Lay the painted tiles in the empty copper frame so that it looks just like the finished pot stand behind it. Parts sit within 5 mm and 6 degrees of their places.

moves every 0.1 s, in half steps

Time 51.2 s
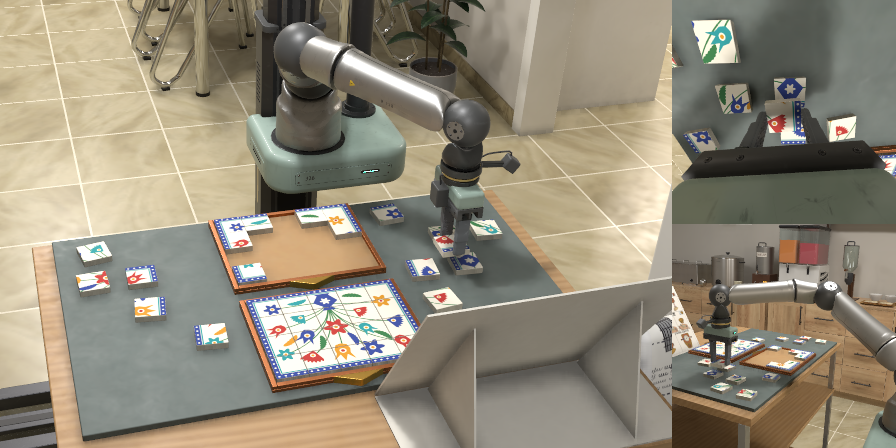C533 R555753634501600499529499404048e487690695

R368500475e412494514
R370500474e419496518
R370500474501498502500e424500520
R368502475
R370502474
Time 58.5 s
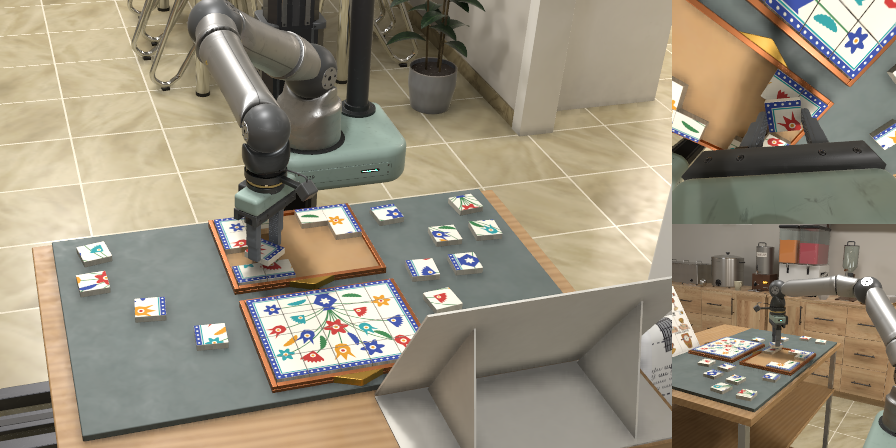C533 R482753625500600500442500419048e451686709

R621500523500558500500e555472493
R621502523499558498500e558474490
R616506523499558498500e560478489
R600510520500548500500e554486490
R577510515500536500500e541494490
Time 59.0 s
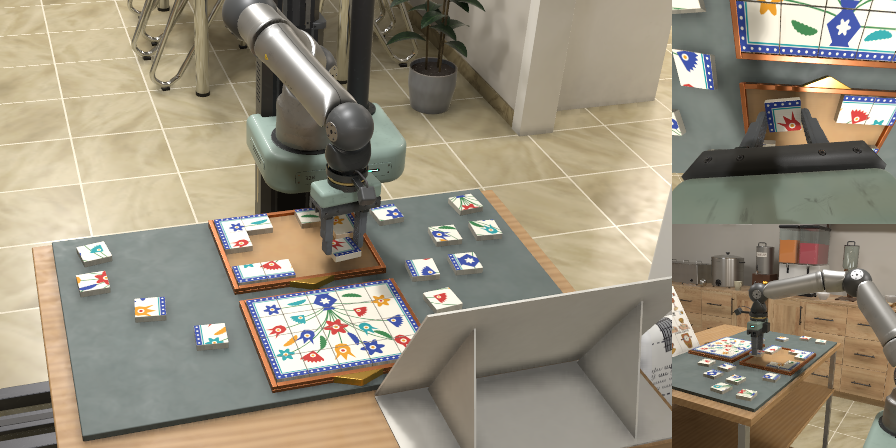C533 R514754631500600500409499459048e467680707

R544508510499522498500
R518504504499510498500
R504502501
hold
hold
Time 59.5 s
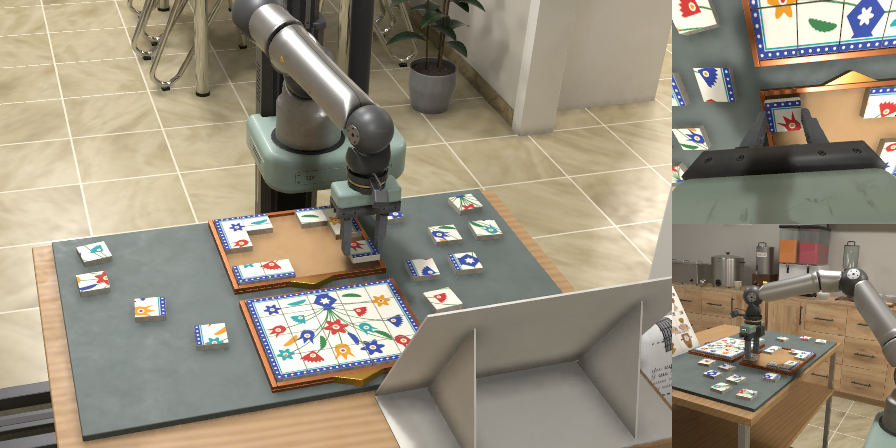C533 R520756632500600499405500470048e470679706

R500504500
R500510500
R500514500
R500514500
R502512499
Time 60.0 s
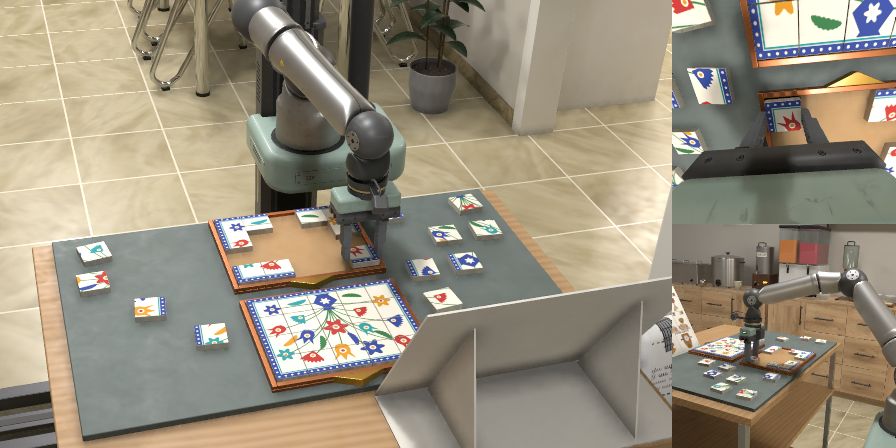C533 R520759632500600500405500469048e470680705

R503510497
hold
hold
hold
R500500500500500500510
hold
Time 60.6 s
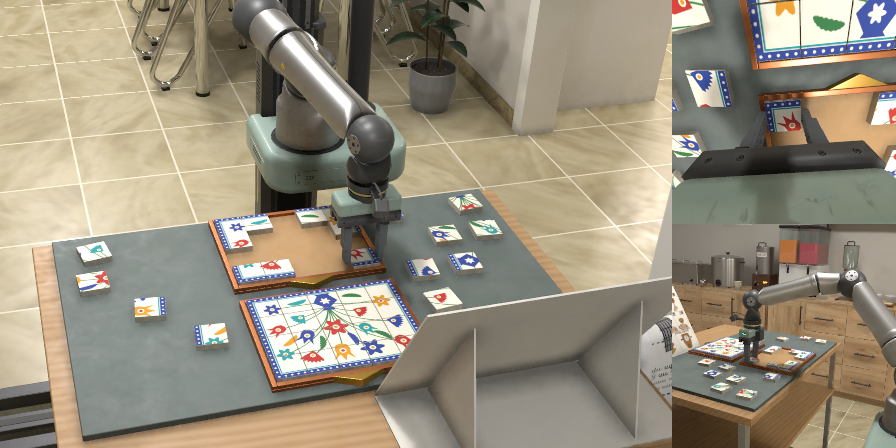C533 R520760632500600500405500469058e470681705

hold
hold
R500496500
R500490500
R507484502
R520478502
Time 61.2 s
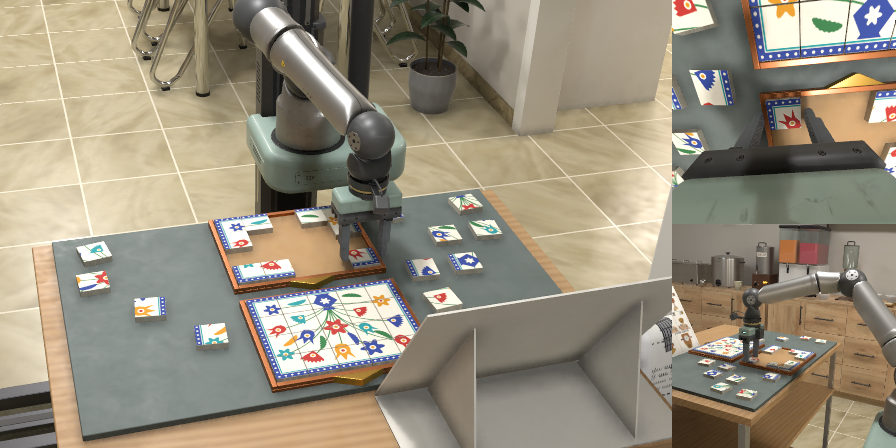C533 R521758632500600500405500469058e471680705

R543480502500502500500
R569486503500504500500
R592494503500506500500e554512479
R604498506500506500500e563518475
R604504506500504500500e569520478
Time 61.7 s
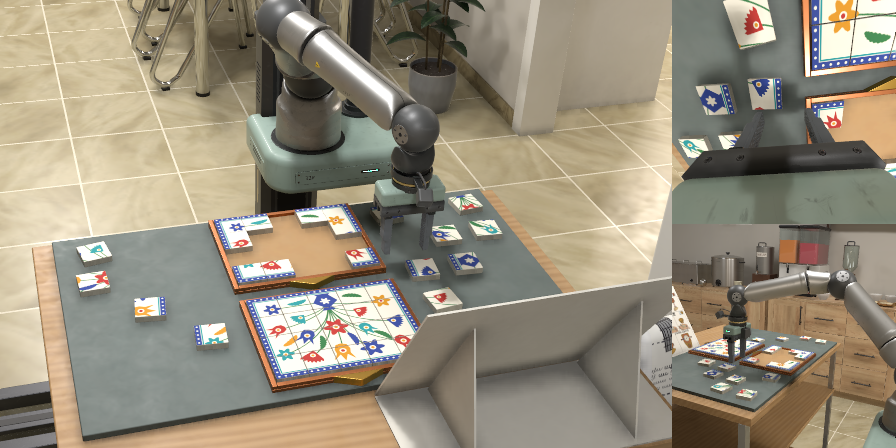C533 R541755633500600500404500473058e483682701

R606504505500504500500e573522478
R595508505500506500500e568524482
R578510504e557522486
R552506503500502500500
R526504501
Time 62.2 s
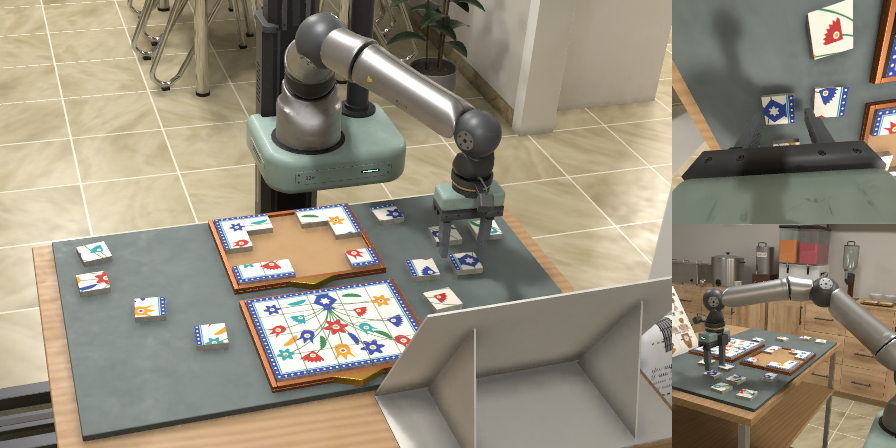C533 R564756634500600500403500477058e500687697

R509504501
hold
hold
hold
R500512500
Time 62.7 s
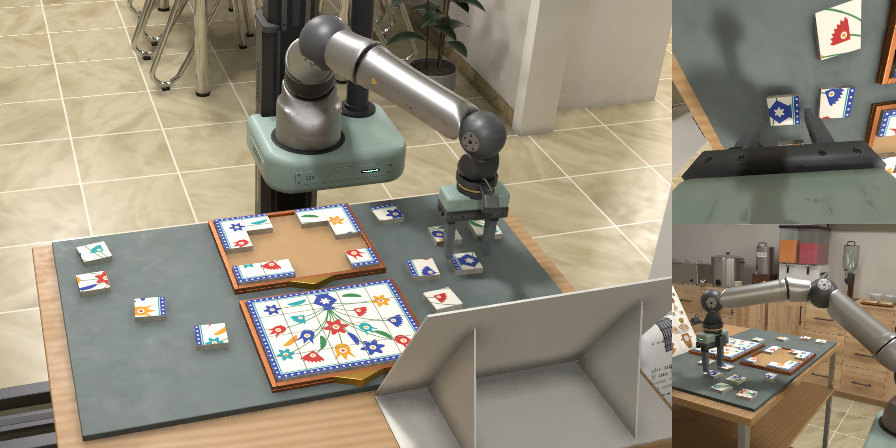C533 R566757634500600500403500477058e501688696

R500524500
R500522500
R500512500
R500506500
R500502500500500500480
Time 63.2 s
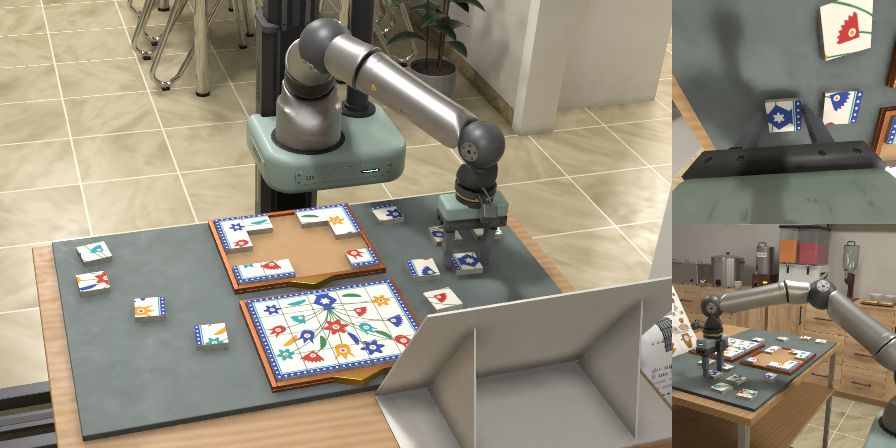C533 R566761634500600500403500477058e501689696

hold
hold
R500500500
R500498500
R500488500
R496478501500502500500
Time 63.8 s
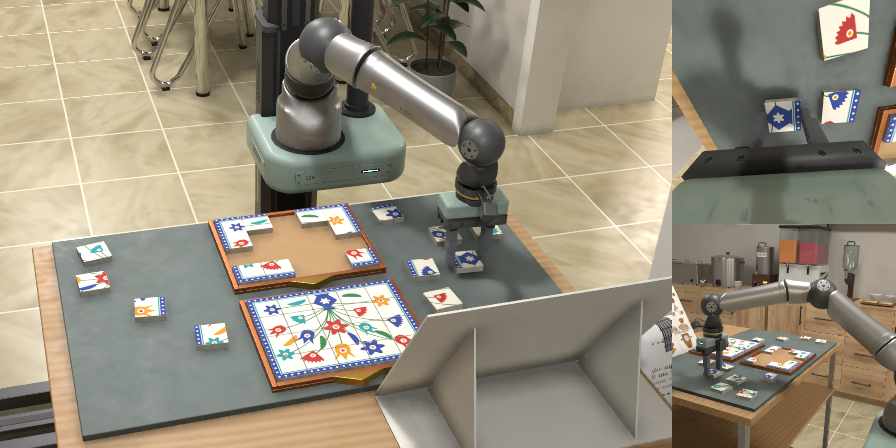C533 R565759634500600500403500477048e501689696

R485468505500508500500
R467464509500518500500
R435470521500534500500e445454530
R403484530500552500500e424444542
R383494535500562500500
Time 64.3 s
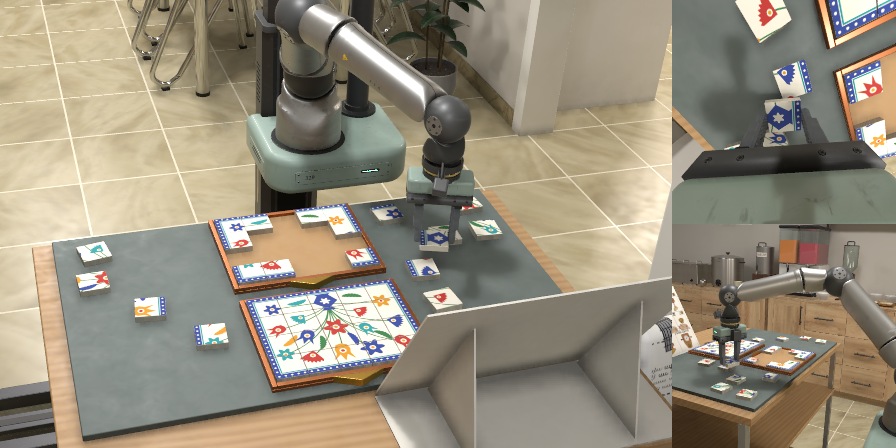C533 R548753639500600499400500510048e490678703

R378498539502564499500
R376498540502564499500
R376500540500566500500e447448572
R376500540500566500500e455454571
R376500540502566499500e468458571
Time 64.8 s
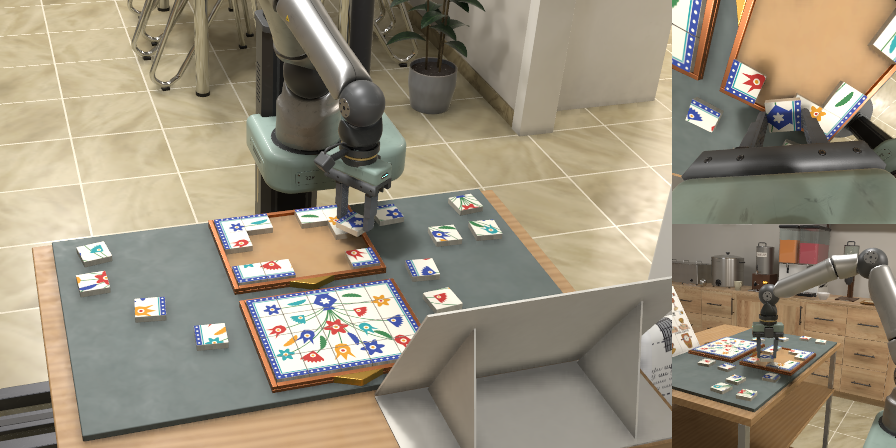C533 R513753650501600499426501567048e474662723

R376504540503566501500e477464566
R380508538501564502500e481470560
R399510532500554500500
R422510525500540500500
R454508514501524502500
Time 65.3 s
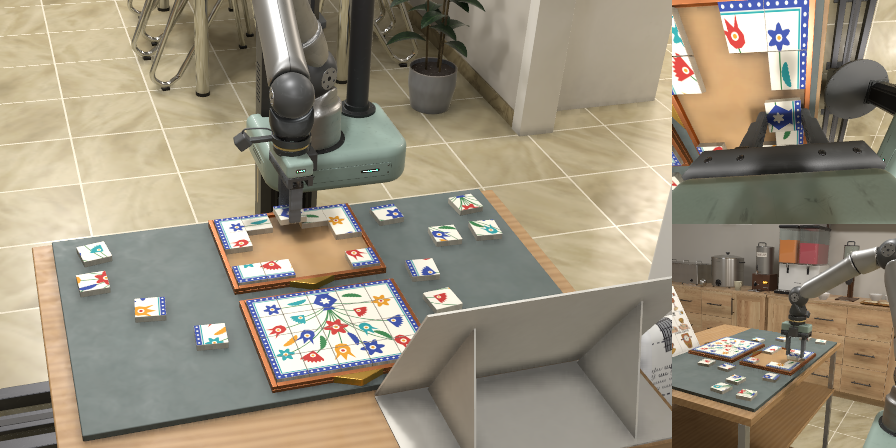C533 R486755659500600500467500595048e469655737

R481504507501510502500
R496502499500502500500
hold
hold
R502500499
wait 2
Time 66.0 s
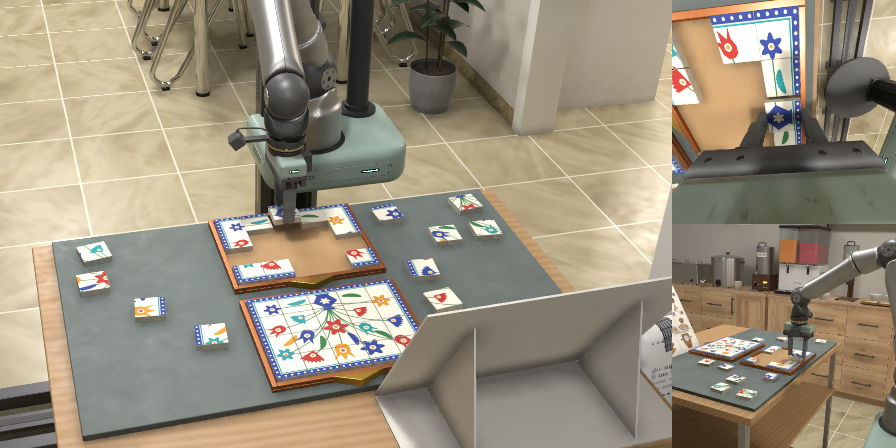C533 R485756660500600500470500595048e469655738

R500504500
R500510500
R500514500
R501514502
R499512503
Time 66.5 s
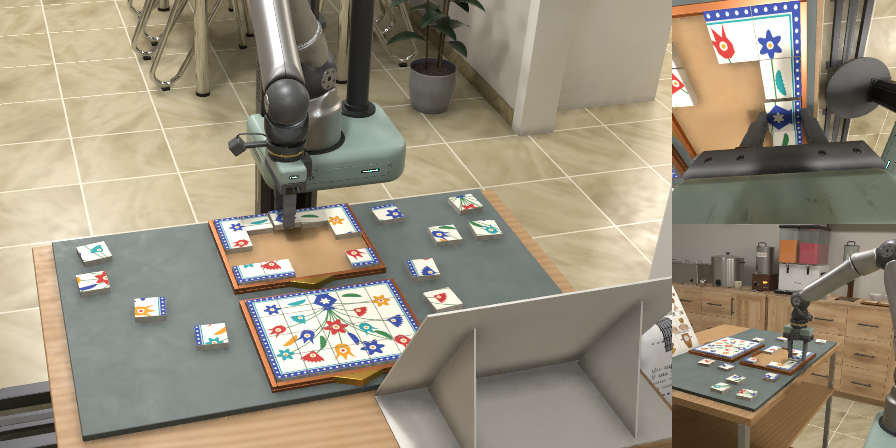C533 R485759660500600500469500595048e468655737

R499510503
hold
hold
R500500500500500500510
hold
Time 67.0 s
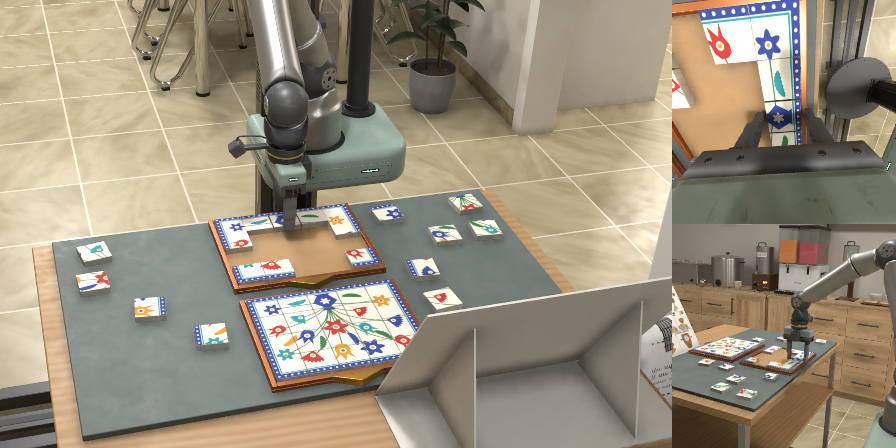C533 R485760660500600500469500595058e468656737

hold
R500494500
R503486501
R514480504
R530478506500498500500
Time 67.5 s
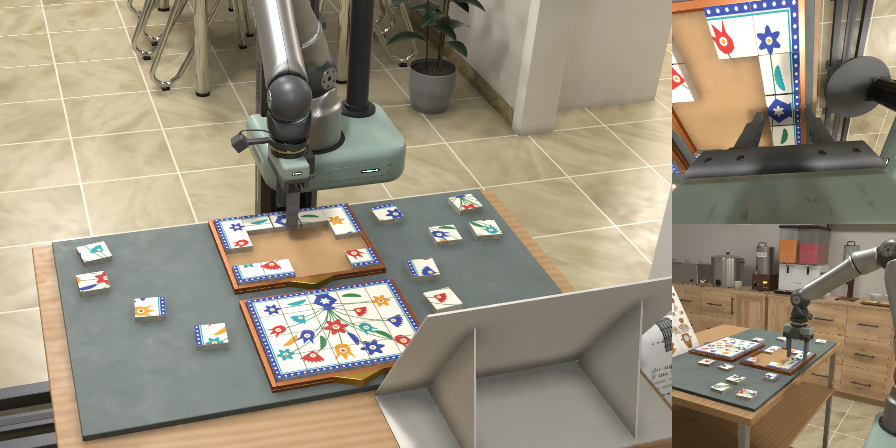C533 R487756660500600500469500595058e469655738

R558484515500496500500
R586490522500496500500e527492505
R604496525500496500500e529494498
R609502527502494499500e533496492
R612504528500494500500e536498489
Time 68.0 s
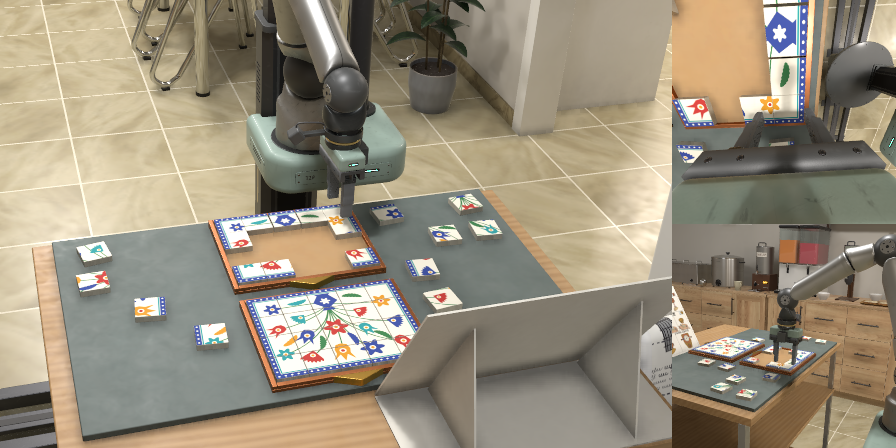C533 R513755667500600500465500594058e478652738

R607504528500496500500e533502486
R591506523500496500500
R569508516
R542506511499498498500
R517504505
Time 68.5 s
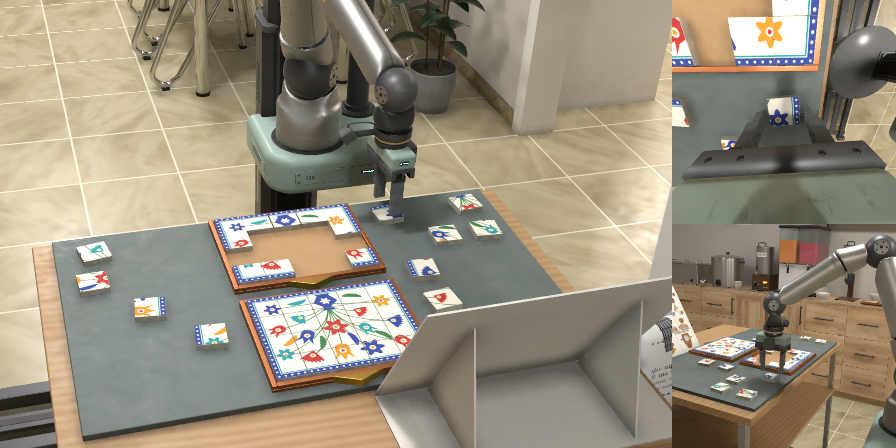C533 R532756672500600499462500593058e485653735

R504502501
R502502499
hold
hold
R500512500
R500524500
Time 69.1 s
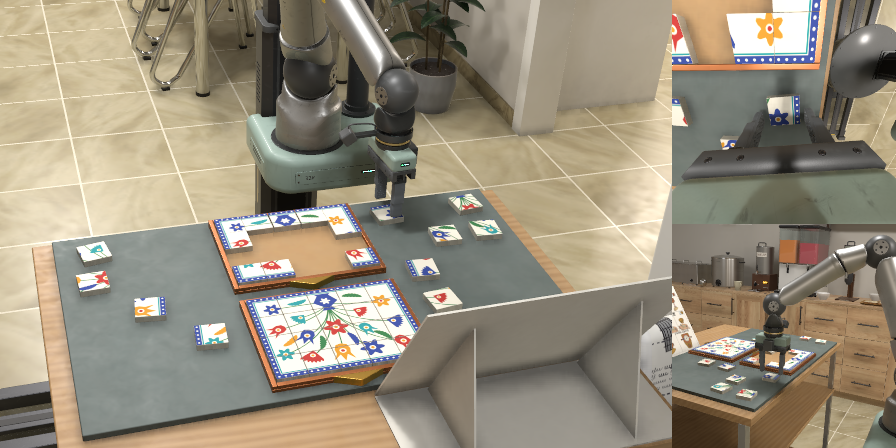C533 R533758672500600499462501593058e485653734

R500522500
R499512498
R497506499
R498502501500500500480
hold
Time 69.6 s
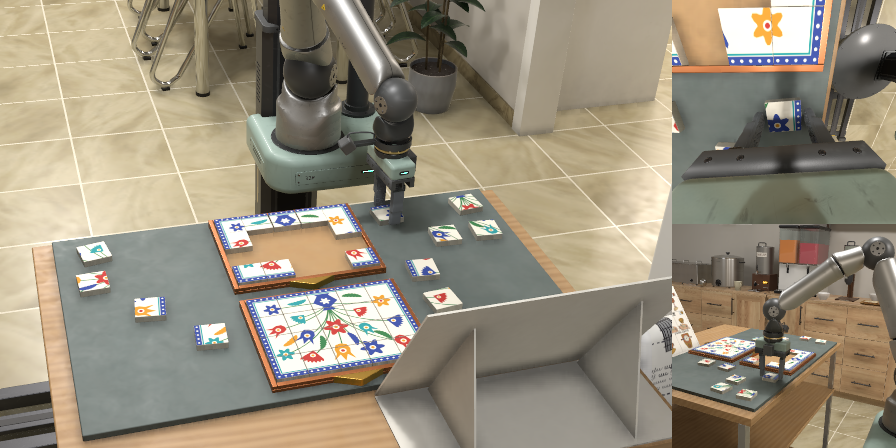C533 R532761672500600499462501593058e485654732

hold
hold
hold
hold
hold
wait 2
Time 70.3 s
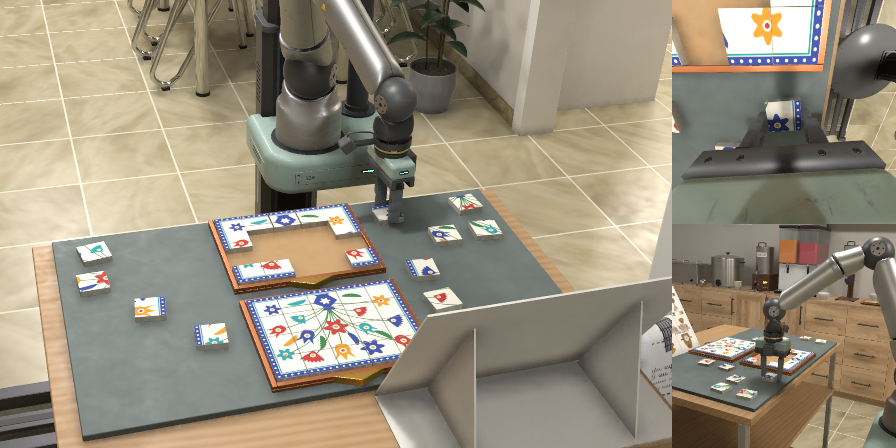C533 R532761672500600500462501593048e485654732

R500490500
R499478498500498500500
R497466492500488500500
R493464486500474500500e486500503
R487472475501446502500e474510486
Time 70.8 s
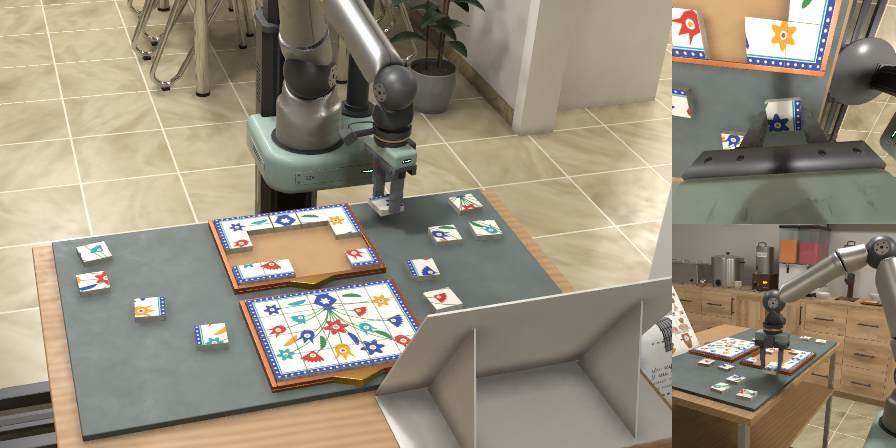C533 R531754669500600500448500585048e484653734

R478484461501422502500e464520470
R475494454502408499500e459530462
R473500452500400500500e455536457
R472502451500398500500
R471500449500398500500
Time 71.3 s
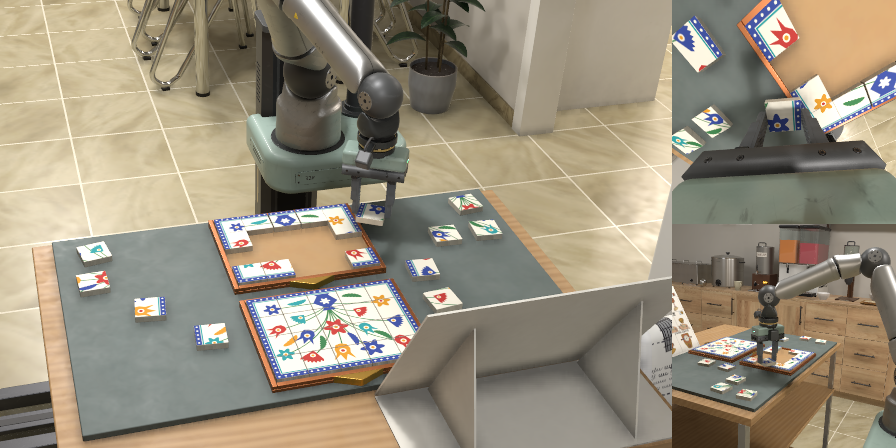C533 R524753656500600500401500510048e472662724

R474500450500398500500e456546458
R474500450500398500500e456550458
R472500451500398500500e463550460
R472500451500400500500e468550463
R472500451498398501500e471552466
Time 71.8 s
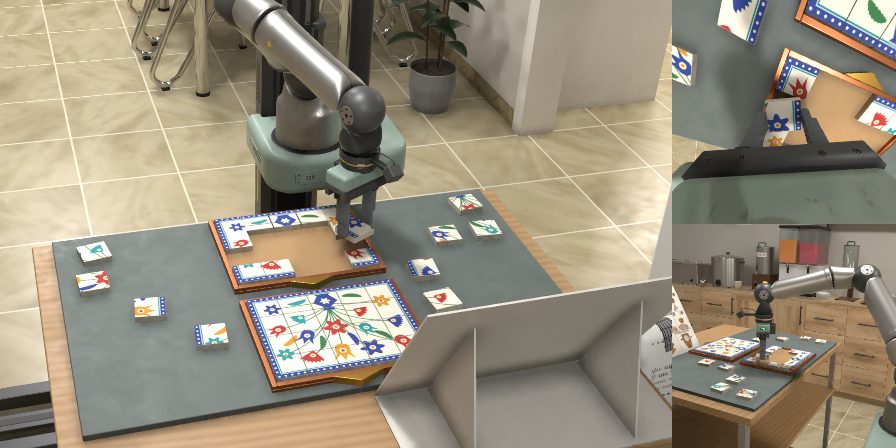C533 R516753642500600500436500423048e461676713

R474502450498398501500e475552466
R474506450500400500500e482552466
R474508452500402500500e487550469
R477510459500416500500e491544475
R483510470498434501500e493532481
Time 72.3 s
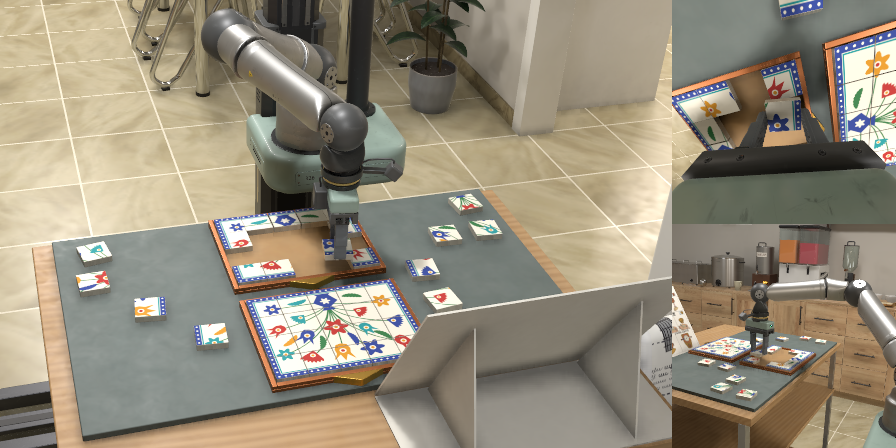C533 R509755630500600500518500402048e456690704

R490510482498460501500
R495506493500484500500
R499502498500496500500
hold
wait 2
R500502500
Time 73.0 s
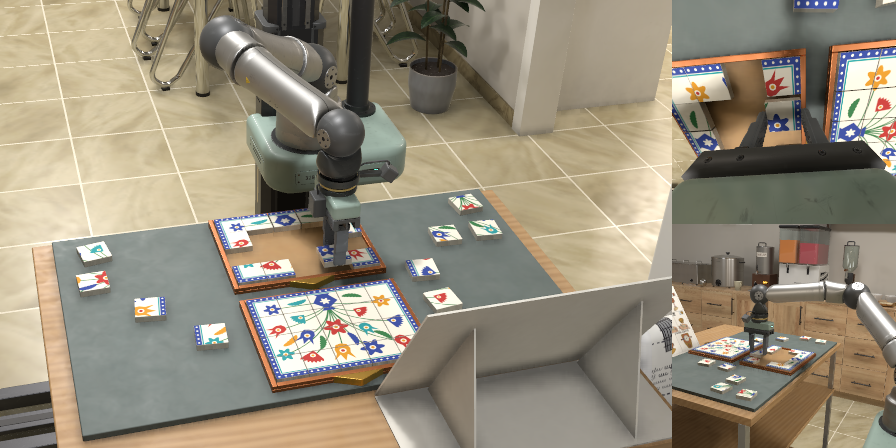C533 R508756628500600500530500405048e456692702

R502506499
R502510499
R500510500
R500510500
R502510499
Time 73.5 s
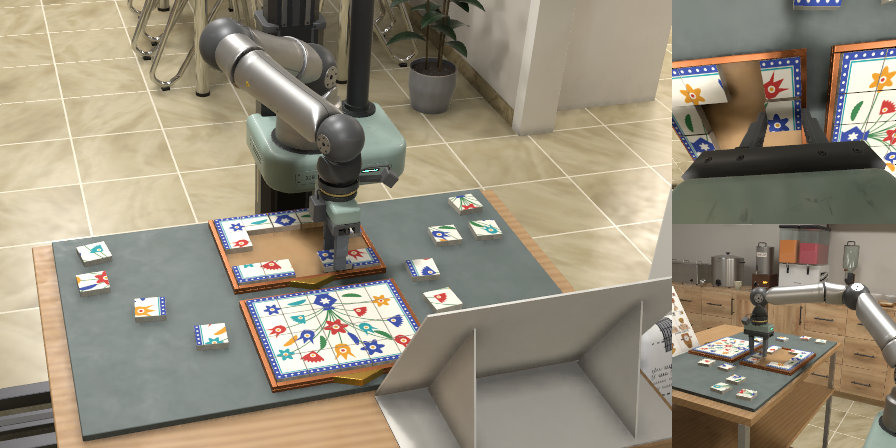C533 R508758628500600500530500405048e456693702

R502510499
R502508499
R502504499
hold
hold
R502502499500500500510
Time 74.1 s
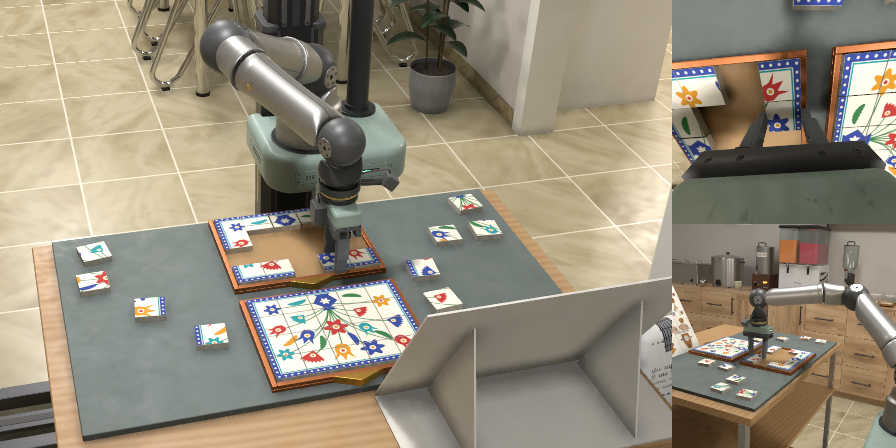C533 R508760628500600500531500405048e456694701

hold
R500500500
hold
R500496500
R500490500
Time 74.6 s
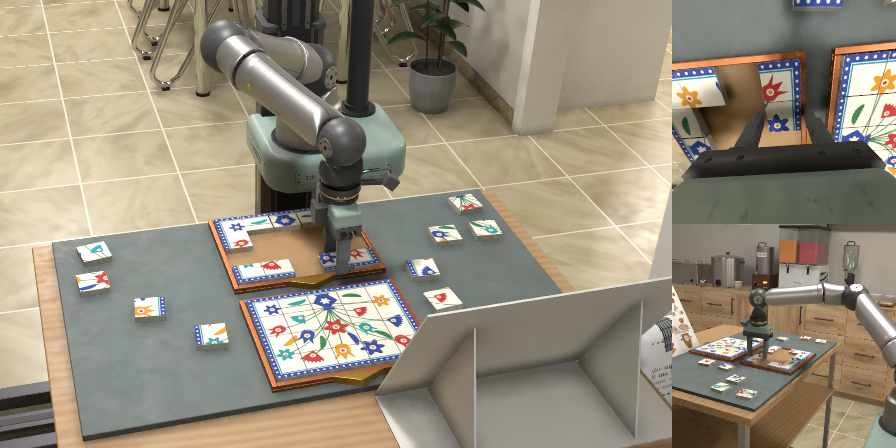C533 R509759628500600500531500405058e456694701

R507482495500506500500
R518478491500518500500
R541480479500538500500
R570486465500564500500e572506470
R592496455500586500500e597518462
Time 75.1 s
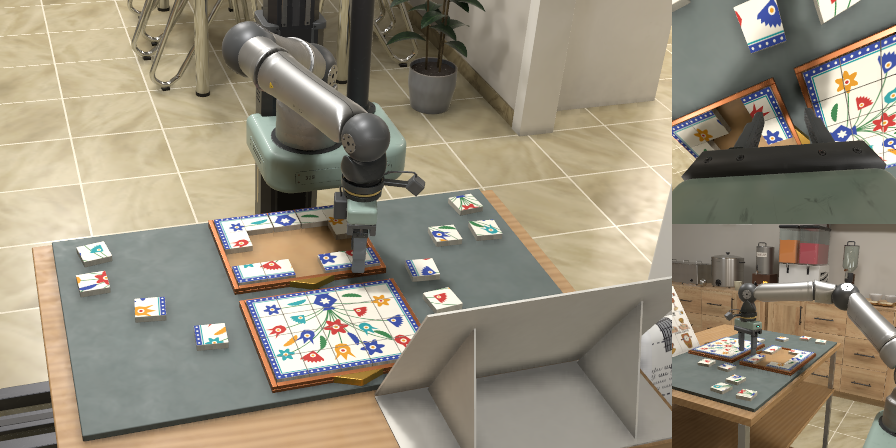C533 R521754622500600501492501400058e466693697

R602500451500596500500e613526460
R605502450498598501500e623534465
R605504448498598501500e638546470
R590506455500584500500e631556481
R567508468500562500500
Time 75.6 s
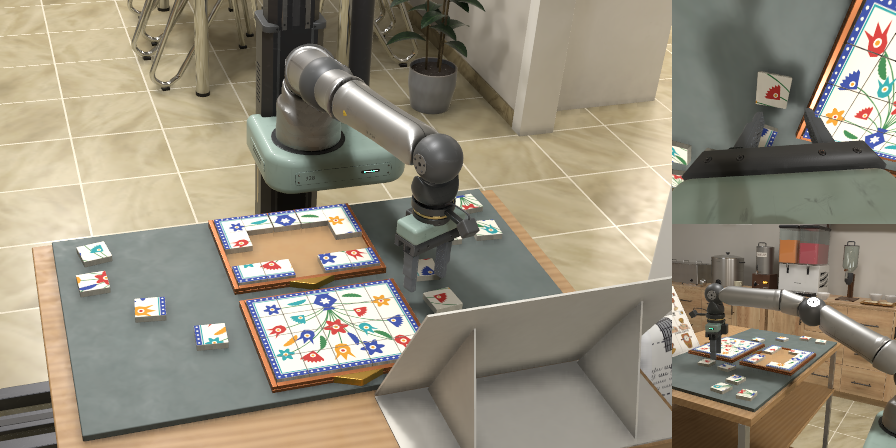C533 R547755609500600501419501441058e502704688

R546506475498546501500
R532506482498532501500
R516504492498516501500
R505502496498506501500
hold
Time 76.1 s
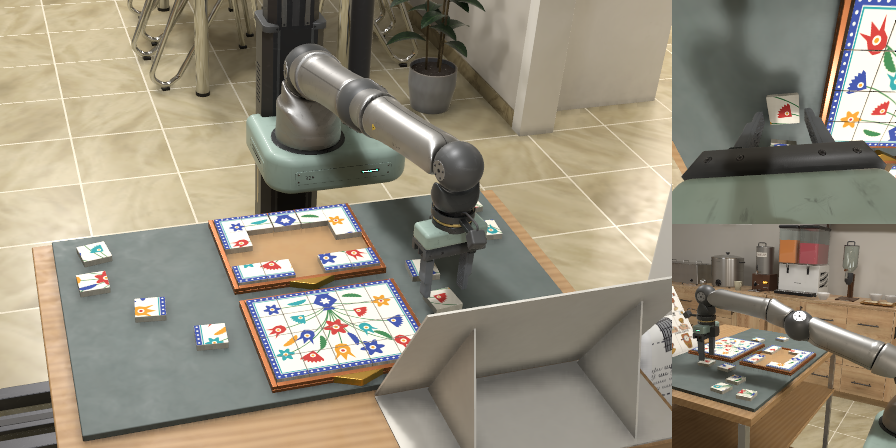C533 R553757606500600500409500459058e519714688

hold
hold
hold
R500502500
R499512498
R499522498
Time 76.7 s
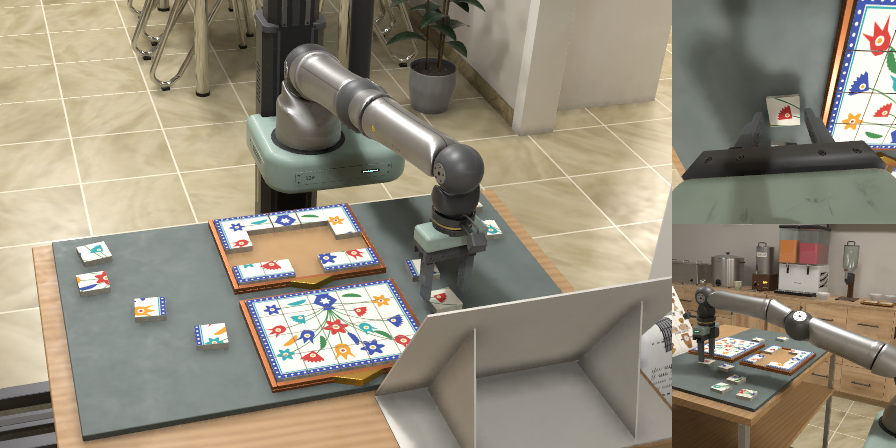C533 R553758606500600500409500459058e519714688

R499522498
R500512500
R502506499
R500502500502500499480
hold
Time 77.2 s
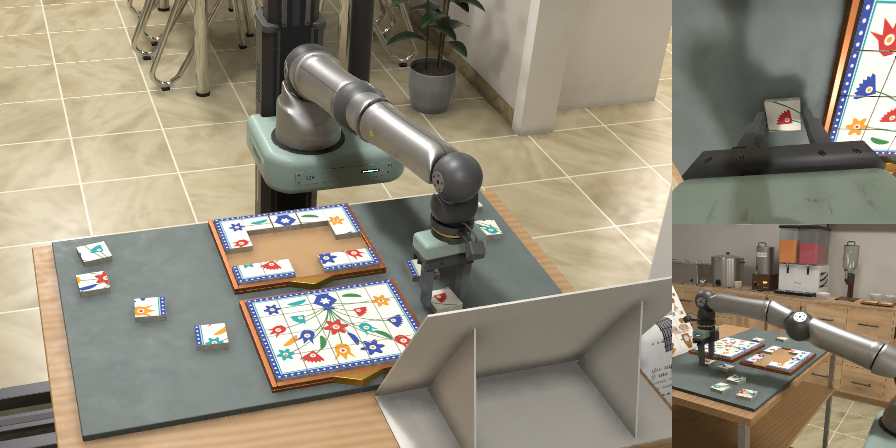C533 R553761606500600500409500459048e517715688

R500500500500500500500
hold
R500498500
R500490500
R499478503
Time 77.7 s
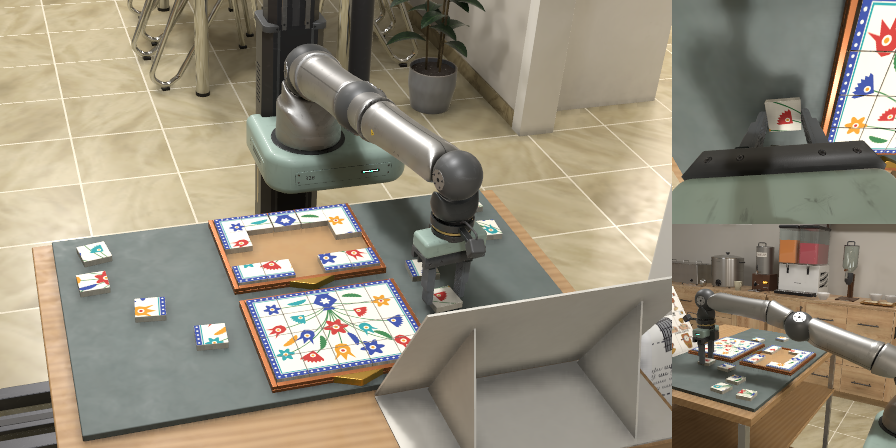C533 R553759606500600500409500459048e518715688

R489468510
R475464519500502500500
R460470531
R451486543500504500500e386430515
R443492550
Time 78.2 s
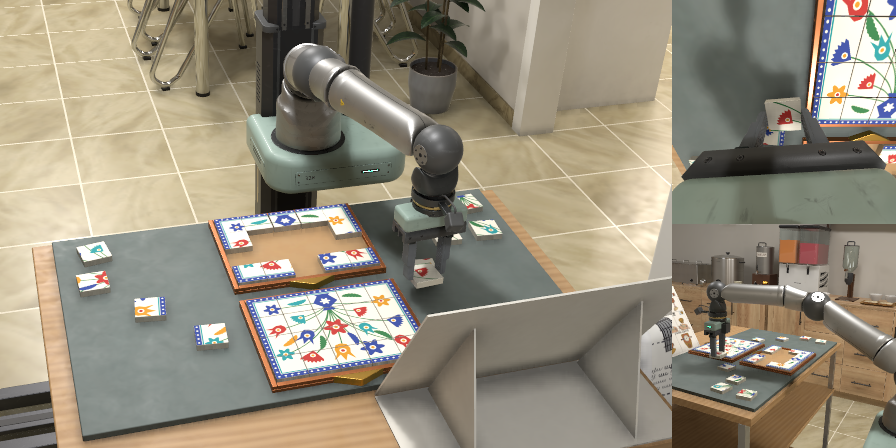C533 R544753614499600499408499461048e499700690

R430494561501504497500
R413498578502506499500
R401500586502506499500e385432564
R402502588502504499500e394440572
R401504586502506499500e408444577
